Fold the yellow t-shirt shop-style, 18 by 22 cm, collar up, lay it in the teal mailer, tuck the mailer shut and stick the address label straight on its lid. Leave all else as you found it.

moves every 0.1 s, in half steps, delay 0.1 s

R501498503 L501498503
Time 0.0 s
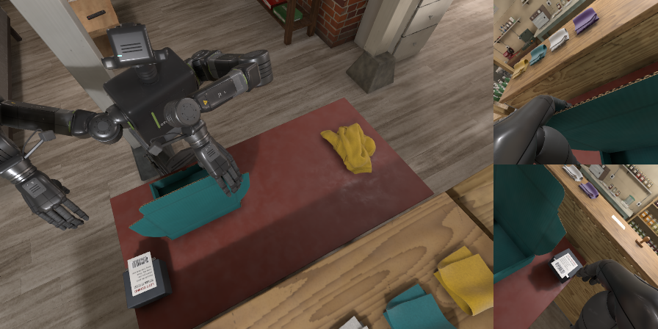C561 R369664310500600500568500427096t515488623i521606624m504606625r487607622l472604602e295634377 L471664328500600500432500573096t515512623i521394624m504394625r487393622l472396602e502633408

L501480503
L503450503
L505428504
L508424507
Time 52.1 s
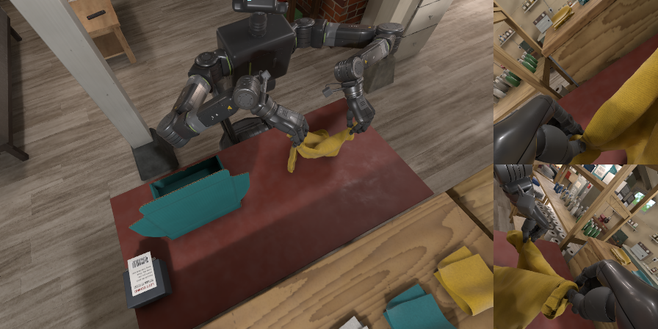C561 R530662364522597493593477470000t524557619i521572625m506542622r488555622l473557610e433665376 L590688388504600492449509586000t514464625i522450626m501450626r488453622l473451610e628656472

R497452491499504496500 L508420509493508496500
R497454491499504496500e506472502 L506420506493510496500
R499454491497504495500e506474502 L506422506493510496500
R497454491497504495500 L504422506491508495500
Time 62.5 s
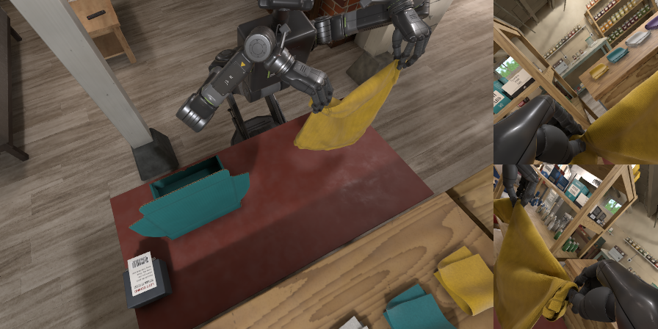C561 R542634372531594485585465459000t524557619i521572625m506542622r488555622l473557610e452652382 L608631405512594467467535588000t514463625i522450626m502451627r488453622l473451610e646636485

R468526553502502501500 L474514555
R467526555 L473514556
R468524553500504500500 L473516556
R470524553 L474514555
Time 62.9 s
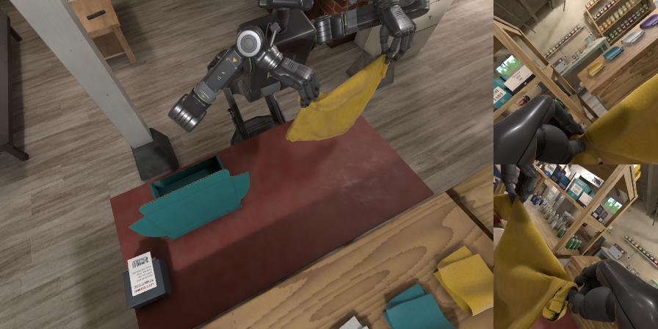C561 R535640383531594485584465458000t524557619i521572625m506542622r488555622l473557610e443655384 L603635416512594467466535587000t514463625i522450626m502451627r488453622l473451610e647636491

R471524551500504500500e465502516 L474514553
R471524549 L475512551
R472522548 L476512549
R475520544499502502500 L479512546
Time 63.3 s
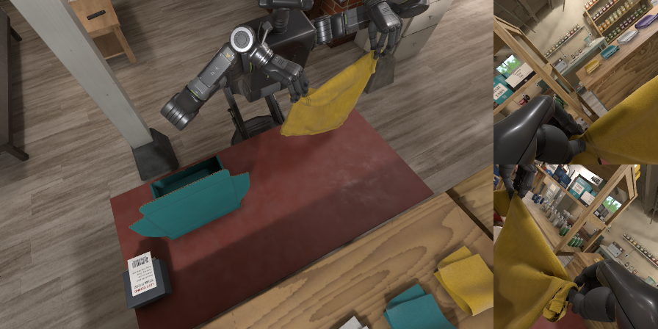C561 R530645393531594484583465456000t524557619i521572625m506542622r488555622l473557610e437656387 L598638426512594467466535588000t514463625i522450626m502451627r488453622l473451610e648635494

R476520541 L479510544
R476518541502502501500 L480510542e498490520
R477516537502502501500 L481508540e496486526
R486510525 L487506525e495488522
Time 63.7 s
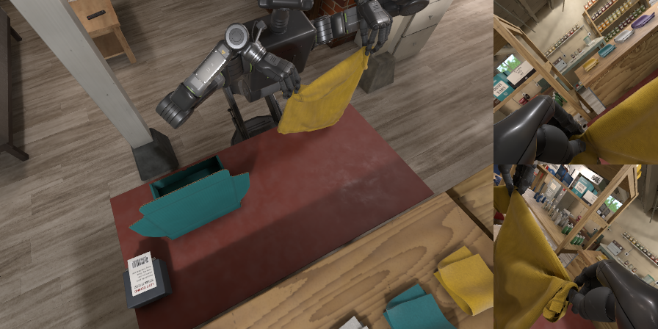C561 R526648399530594484582466455000t524557619i521572625m506542622r488555622l473557610e433656389 L595640433512594467466535588000t514463625i522450626m502451627r488453622l473451610e648635497

Le497494510
R499500502500500500500
R500500500
hold
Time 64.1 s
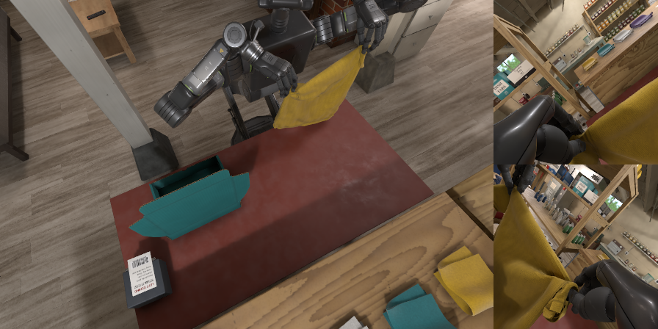C561 R525650401530594483582466455000t524557619i521572625m506542622r488555622l473557610e432656390 L593641435512594468466534588000t514463625i522450626m502451627r488453622l473451610e648633500

hold
L499498504
hold
R501498503
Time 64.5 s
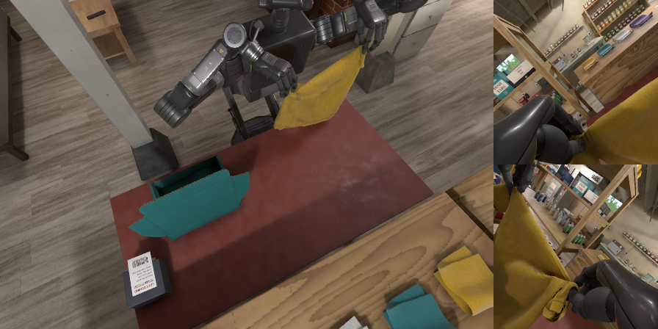C561 R524650401530594483582466455000t524557619i521572625m506542622r488555622l473557610e432656390 L593641435512594468466534588000t514463625i522450626m502451627r488453622l473451610e648633500

hold
hold
R499498502
hold
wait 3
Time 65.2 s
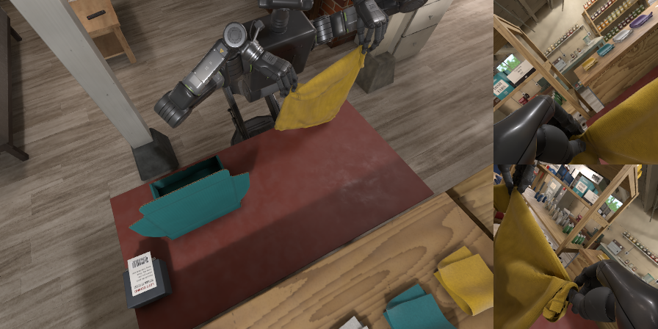C561 R525649401530594483582466455000t524557619i521572625m506542622r488555622l473557610e432656390 L593641435512594468466534588000t514463625i522450626m502451627r488453622l473451610e648633500

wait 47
R505514491500502500500 L506516487
R511532478 L513534475502500501500
R514546469501502503500 L518550464
R517546468501502503500 L519550462504500501500
R517546468501502503500 L521550463
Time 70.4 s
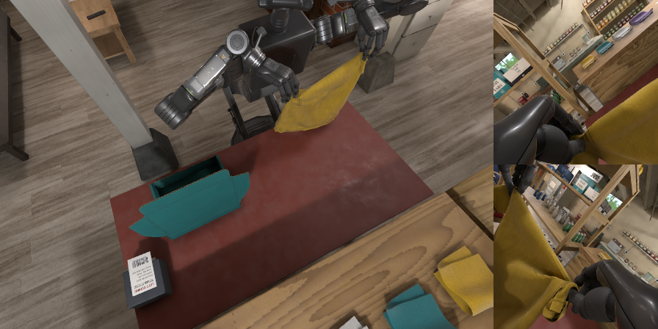C561 R527656397529594484582467454000t524557619i521572625m506542622r488555622l473557610e431661389 L596648430512594469466533588000t514463625i522450626m502451627r488453622l473451610e650638498

R517546468501502503500 L521548463502500501500
R516546465501504503500 L521550461
R519546462 L521550456502500501500
R519546460 L524552453
